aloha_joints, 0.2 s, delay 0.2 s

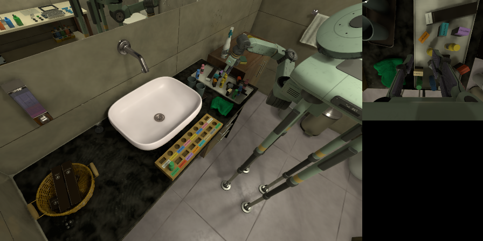R joints 65 98 -66 125 -78 97 49, 633 3 162, 19 5 -98, 24 -97 0, 44. Torso joints 617. Base. Camera 38 905 864, 46 -42 -78, -60 -80 7
[1.133, 1.716, -1.155, 2.178, -1.358, 1.686, 0.852, 0.36, 0.617, 0.000, 0.000, 0.000]

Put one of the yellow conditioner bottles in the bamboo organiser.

[1.256, 1.675, -1.224, 2.041, -1.437, 1.663, 0.605, 0.36, 0.617, 0.000, 0.000, 0.000]
